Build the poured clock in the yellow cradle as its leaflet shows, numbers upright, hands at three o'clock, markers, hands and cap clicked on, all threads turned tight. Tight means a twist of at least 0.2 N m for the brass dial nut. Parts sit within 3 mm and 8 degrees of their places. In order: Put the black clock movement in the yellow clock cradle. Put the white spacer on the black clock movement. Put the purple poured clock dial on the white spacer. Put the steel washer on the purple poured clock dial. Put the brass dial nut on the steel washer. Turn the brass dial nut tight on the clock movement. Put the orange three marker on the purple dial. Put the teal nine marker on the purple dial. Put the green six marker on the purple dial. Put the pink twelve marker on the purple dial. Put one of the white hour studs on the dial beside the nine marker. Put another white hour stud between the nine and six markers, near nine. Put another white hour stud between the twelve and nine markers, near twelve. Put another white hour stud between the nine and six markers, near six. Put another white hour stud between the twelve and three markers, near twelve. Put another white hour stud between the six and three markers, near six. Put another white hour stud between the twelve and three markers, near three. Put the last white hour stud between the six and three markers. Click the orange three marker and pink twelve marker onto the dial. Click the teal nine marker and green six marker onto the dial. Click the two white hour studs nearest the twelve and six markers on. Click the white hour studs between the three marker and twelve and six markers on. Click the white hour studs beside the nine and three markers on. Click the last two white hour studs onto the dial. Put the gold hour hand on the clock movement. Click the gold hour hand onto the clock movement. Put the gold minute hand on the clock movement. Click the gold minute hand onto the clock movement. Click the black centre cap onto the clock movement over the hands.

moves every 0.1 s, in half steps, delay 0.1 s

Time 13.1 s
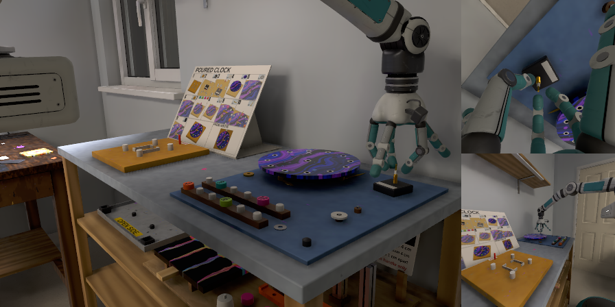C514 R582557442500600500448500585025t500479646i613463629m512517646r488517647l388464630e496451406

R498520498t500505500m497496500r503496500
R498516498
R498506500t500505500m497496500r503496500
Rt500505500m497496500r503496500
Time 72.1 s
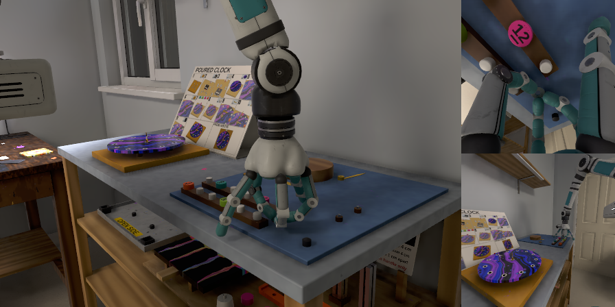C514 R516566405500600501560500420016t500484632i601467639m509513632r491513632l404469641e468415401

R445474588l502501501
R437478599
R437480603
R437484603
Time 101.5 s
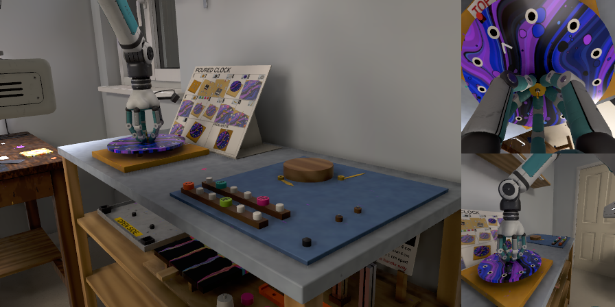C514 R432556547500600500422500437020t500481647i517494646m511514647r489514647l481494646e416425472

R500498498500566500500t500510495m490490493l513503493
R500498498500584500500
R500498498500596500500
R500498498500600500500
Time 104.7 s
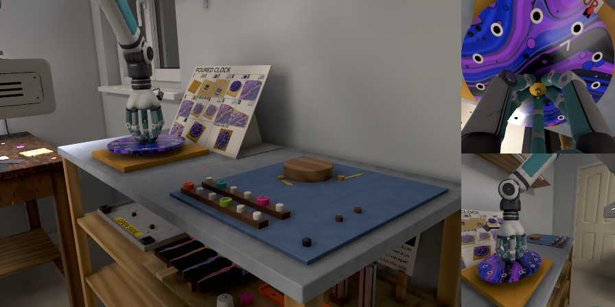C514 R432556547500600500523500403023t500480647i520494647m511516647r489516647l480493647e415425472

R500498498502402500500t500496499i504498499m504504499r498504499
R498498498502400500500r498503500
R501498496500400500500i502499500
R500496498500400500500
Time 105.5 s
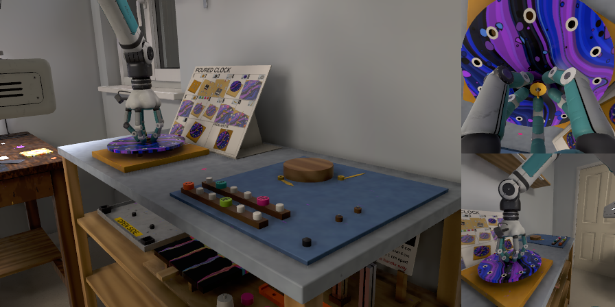C514 R432556547500600500597500524033t500475646i523492647m515520646r486519647l478492647e416425472

R500498498502400500500
R500498498502400500500
R500498498500400498500
R498498498500400498500
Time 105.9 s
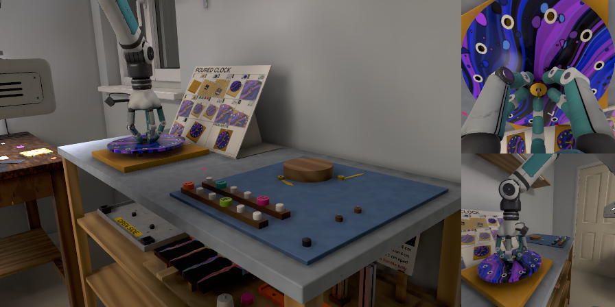C514 R432556547499600501553500585033t500475647i523492647m514520647r486519647l477492647e416425472

R498498498500400500500
R501498496500400500500
R501498496500402500500
R498498498500402498500
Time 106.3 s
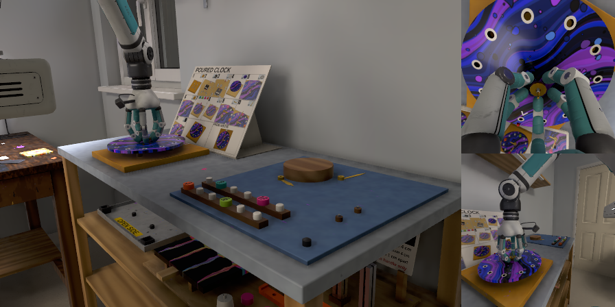C514 R432556547500600500479500598032t500475647i523492647m514520647r486519647l477492647e416425472

R498498498500400498500
R500498498500400500500
R501498496500400500500m501500500
R501498496500400500500
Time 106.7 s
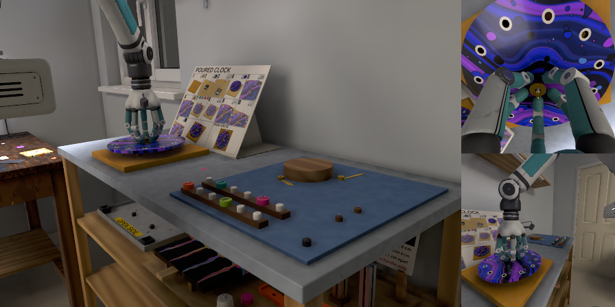C514 R432556547500600500417500556032t500475647i523492647m514520647r486519647l477492647e416425472

R498498498500400500500
R498498498500400500500
R499498496502402500500t500502500i499501500m499499500r501499500l501501500
R501498496502414500500t500505500i496502500m497496500r503496500l504502500
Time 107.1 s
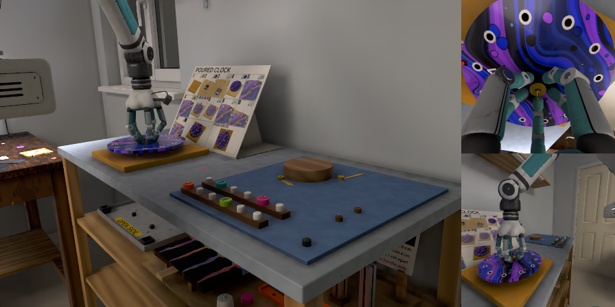C514 R432556547500600500402500482033t500475647i523492647m514520647r486519647l477492647e416425472

R500498498500430498500t500505500i495502500l505502500
R500498498500458498500t500506500i495502500m497495500r503495500l505502500
R498498498500484500500t500501500i495501500m497495500r503495500l505502500
Ri495501500m500499500r501499500l501500500
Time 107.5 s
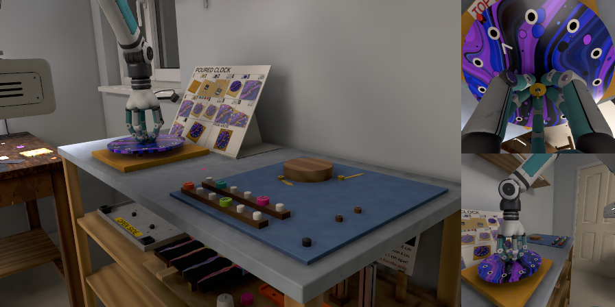C514 R432556547500600500424500435024t500480647i519494647m512516647r488516647l481494647e415425472

Rt500504498i498501498m498497498r502497498l503501498
Rt500508497i493502496m495493496r505494496l508503496
R500500498500508500500t500511495i489504493m492489493r508489493l513505493
R501500496500516500500t500511495i488504494m492488493r508489493
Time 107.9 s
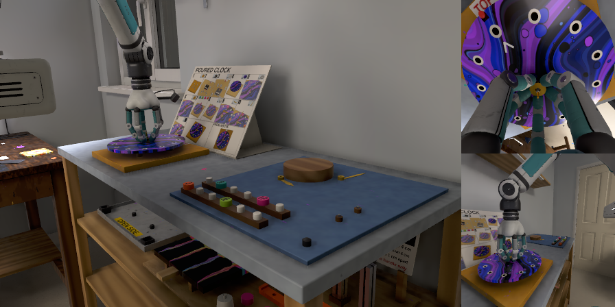C514 R432556547500600500424500435022t500481647i518494647m511516647r489515647l482494647e415425472

R501500496502534500500i487504493m491488492r508488492
R501500496502554500500t500511495m491487492r508487492l513504493
R501500496500574500500t500511494
R501500496500592500500
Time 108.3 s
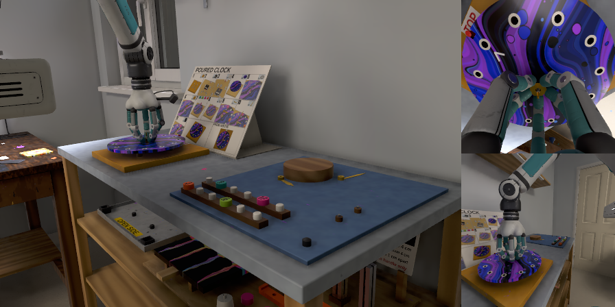C514 R432556547500600501408500462021t500481647i517494646m511515647r490515647l483494647e416425472

R501500496500600500500i487505493
R501498496500600502500
R501498496500600502500
R501498496500602500500
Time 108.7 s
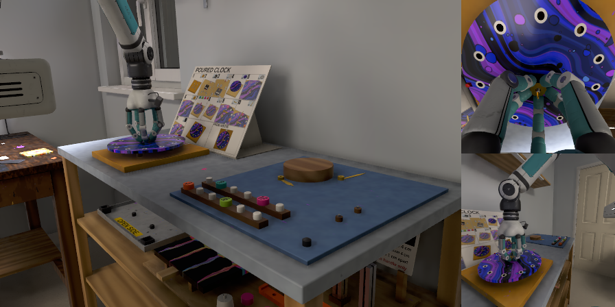C514 R432556547500600500406499535021t500482647i517495646m511515647r490515647l483494646e416425472

R499498496500600500500
R499498496500600500500
R501498496500600500500
R501498496500600500500t500511495r507486492l513505493
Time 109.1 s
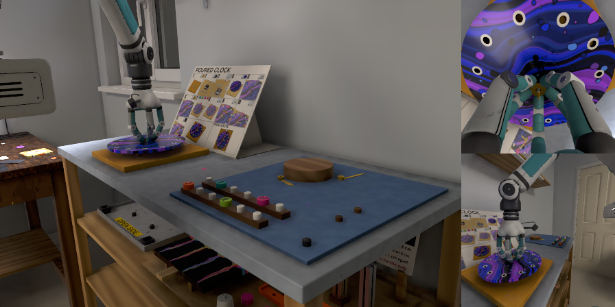C514 R432556547500600500458500591021t500482647i517495646m511515647r490515647l483494646e416425472

R501498496500600500500
R501498496500600500500
R498500498500600500500
R498500498500600500500
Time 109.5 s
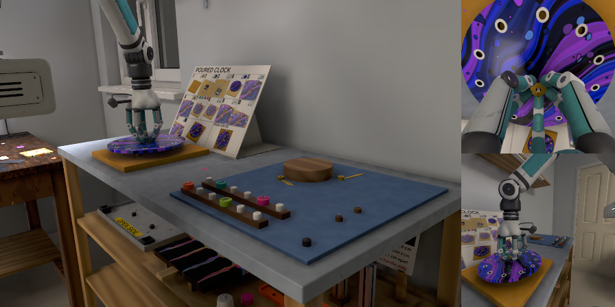C514 R432556547500600500533500594021t500482647i517495647m511515647r490515647l483495646e416425472

R501498496500600500500
R501498496502600500500
R500500498502600500500
R500500498500600500500
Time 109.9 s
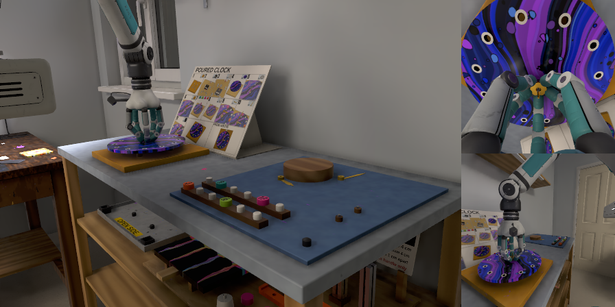C514 R432556547500600500585500553021t500482647i518495647m511515647r490515647l483495646e416425472

R500498498500600500500
R500498498500600500500
R501500496500600500500
R501500496500600500500i486506492m489488492r506486492
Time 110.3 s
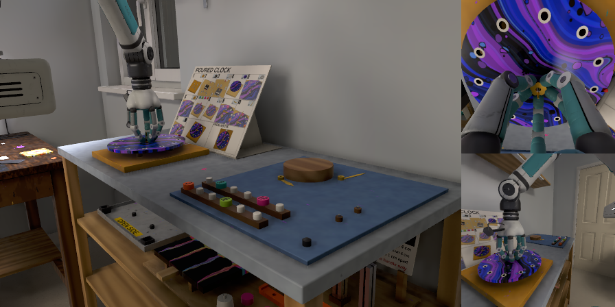C514 R432556547500600500595500470021t500481647i518495647m512515647r490515647l483494647e416425472

R501498496500600500500
R501498496500600500500
R501500496500600500500
R501498496500588500500t500506497i493503496m495493496r503493496l506503496
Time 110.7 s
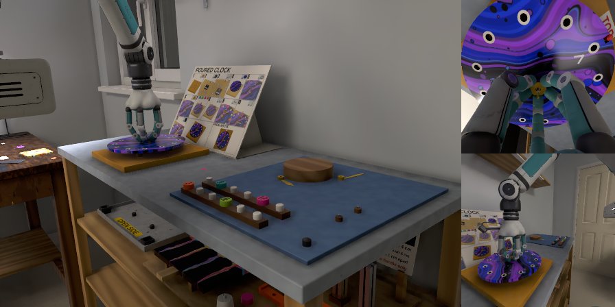C514 R432556547500600500548500412020t500481647i518495647m510515647r489514647l483494647e416425472

R499498496500566500500t500501500i500499500m501500500r501500500l500501500
R498500498500526500500t500499500i501500500r500501500l499500500
R500500498500476500500i501500500m500501500
R501500496500436500500t500499500m500501500r499500500
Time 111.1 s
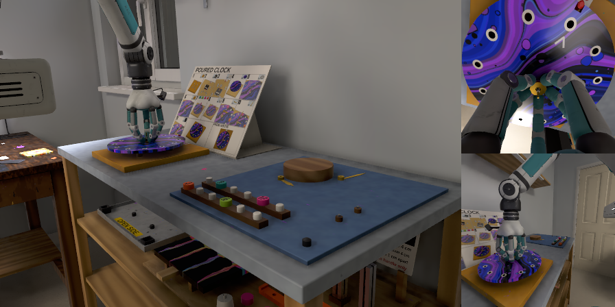C514 R432556547500600501515501401023t500480647i519494647m512516647r489516647l481494647e416425472

R501500496500412498500t500499500i501500500m501501500r499501500l499500500
R498500498500402498500t500495499i505498499m504504499r497505499l496500499
R498500498500398500500t500494499r497506499l495500499
R498500498500398500500m502502499l494500499
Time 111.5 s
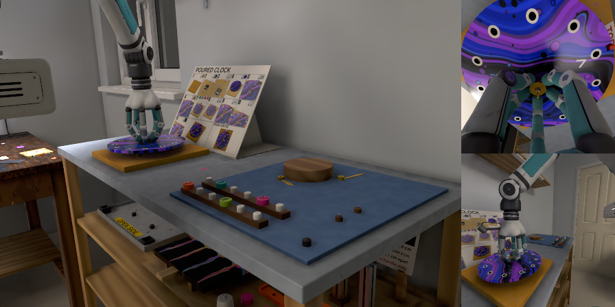C514 R432556547500600500573500431029t500477647i522494646m513518646r487517646l480493646e415425472

R500498498500400500500i501499500m501501500r499502500
R500498498500400500500l499500500
R500498498500400500500t500504498i495501498m497496498r503495498l507501498
R499498496500400500500t500508497i490503496m494491496r507491496l512503496
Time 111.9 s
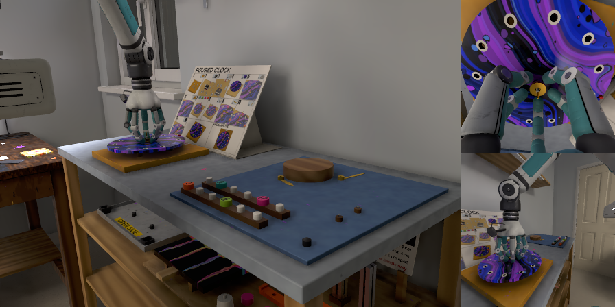C514 R432556547500600500600500502034t500474646i524492646m514520646r485520646l475493646e416425472

R499498496500400498500t500510496i488504494m493489494r508489494l513504494
R500496498500400498500
R498496498500400500500t500495503i505498503m504505503r496506503l494499503
R498496498500400500500t500493504i506497503m504506503r495508504l493498504
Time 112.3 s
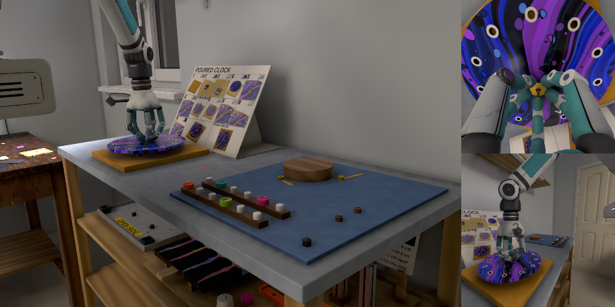C514 R432556547500600500570500572021t500481644i519495644m511515644r489514643l482494644e415425472

R501496496500400500500t500493503i506497503m505506503r495508504l492498503
R500498498500402500500t500498501i503498501m502502501r498503502l497499501
R500500498500402500500i500499500r500499500
R498500498500400500500i499500500m499499500l501501500
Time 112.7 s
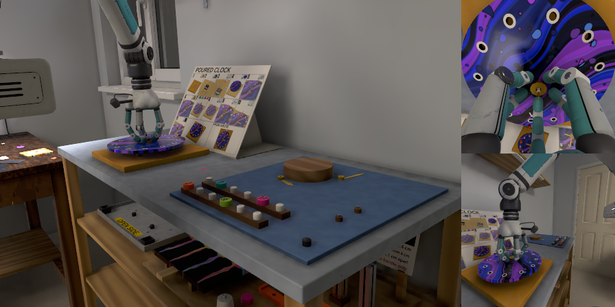C514 R432556547500600500501500600035t500475647i524492647m515521647r484521647l475492647e416425472

R499500496500400500500r501499500
R499500496500400500500r502500500l501501500
R501500496500400500500
R500500498500400500500
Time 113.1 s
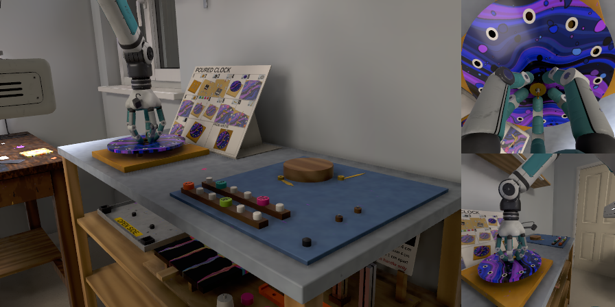C514 R432556547500600500431500572033t500475647i523492647m514520647r486519647l477493647e416425472

R500500498500400500500
R499498496500400500500
R499498496502400500500r500501500
R500500498502400500500
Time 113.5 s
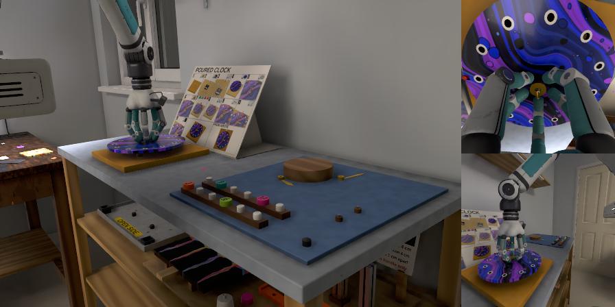C514 R432556547500600500401500513032t500475647i523492647m514520647r486519647l477493647e416425472

R500500498500406498500t500503500i497501500m498498500r501497500l503501500
R500500498500420498500t500506500i495501500m497495500r503495500l506501500
R498498498500440500500
R501500496500468500500t500506500i495502500m497495500r503495500l505502500
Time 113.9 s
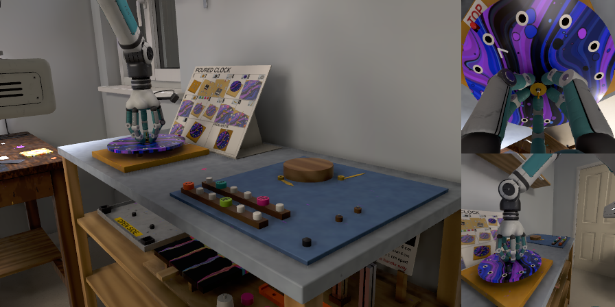C514 R432556547500600500419500441026t500479647i520493647m512517647r488517647l480493647e415425472

R501500496t500501500i495502500m500499500r503495500
Rt500502499i498501499m499497499r502498499l503502499
Rt500506497i493502496m496492496r505494496l508503496
R501502496500504500500t500510495i488503493m492488493r508490493l513505493
R501502496500510500500t500511494i486504492m491487491r509488491l515506491
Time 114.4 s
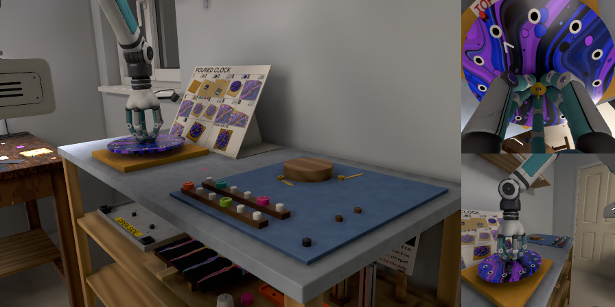C514 R432556547500600500425500434023t500481647i519494648m511517648r489515648l482493648e415425472

R501502496500522500500
R501500496500542500500l513505492
R501500494500564500500m492488493
R499500494500584500500r507488493
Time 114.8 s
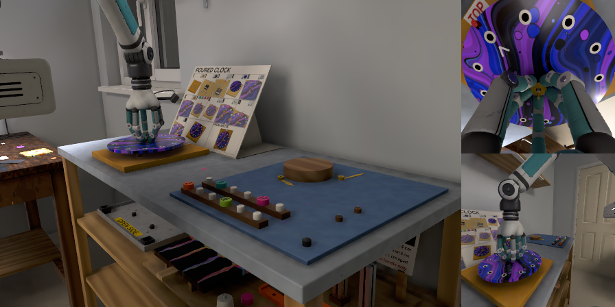C514 R432556547500600500415500448021t500482646i517494646m511516646r490515646l483494646e416425472

R499500496500596500500
R499500496500600500500
R499500496500602502500
R501500496500602502500
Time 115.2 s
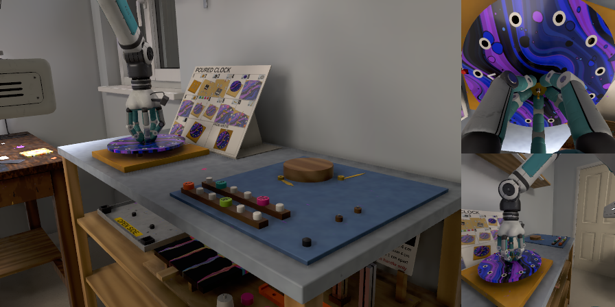C514 R432556547500600500401500514021t500482646i517494646m511516646r490515646l483494646e415425472

R499500496500602500500
R499500496500602500500
R499500496500602500500
R499500496500602500500
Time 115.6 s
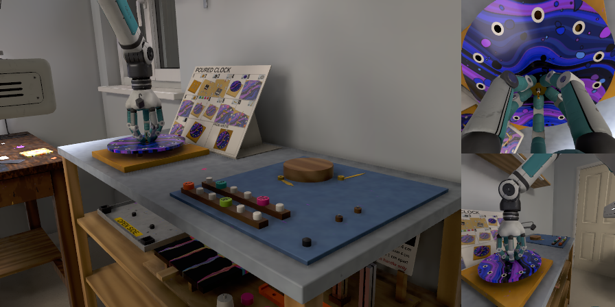C514 R432556547500600500439500579021t500482646i517494646m511516647r490515646l483494646e416425472

R499500496500602500500
R499500496500602500500i487505493m490489493r507487493
R499500496500600500500
R499500496500600502500
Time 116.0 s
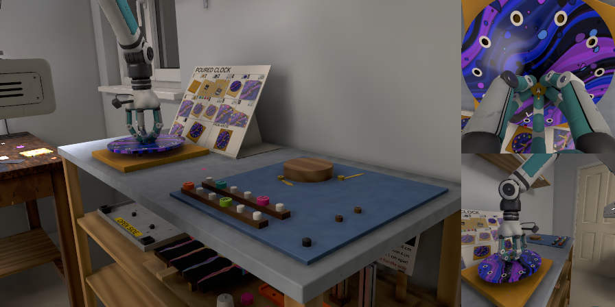C514 R432556547500600500512500599021t500482646i517494646m511515647r490515647l483494646e416425472

R499500496500602502500
R499500496500602500500
R498500498500602500500r505487492l513504493
R498500498500602500500
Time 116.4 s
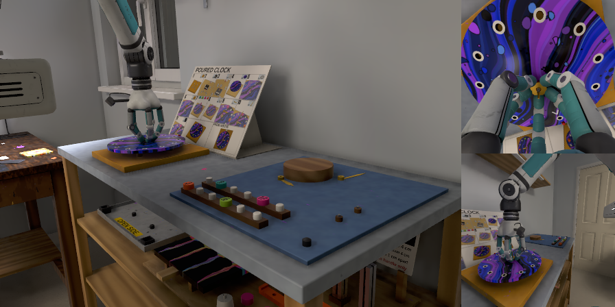C514 R432556547500600500577500563021t500482646i518494647m511516647r491515647l483494646e416425472

R501500496500602500500
R501500496500602500500
R500500498500602502500
R500500498500602502500
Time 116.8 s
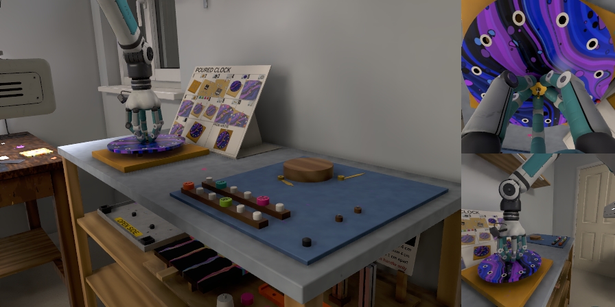C514 R432556547500600500600500491021t500482646i518494647m511516647r490514646l483494646e415425472

R501500496500602500500
R499500496500602500500
R501500496500602500500
R501500496500598500500t500508496i489505494m492491494r505490494l510503494
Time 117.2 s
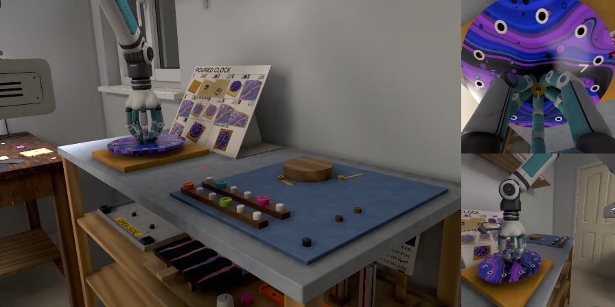C514 R432556547500600501572501431021t500482646i517494647m511515646r490514646l483494646e416425472

R501500496500580500500t500503499i496502498m497497498r502496498l504501498
R501500496500554500500t500499500i501500500m501500500r500501500l499500500
R501500496500508500500m501501500
R501500496500462500500i501500500r500501500
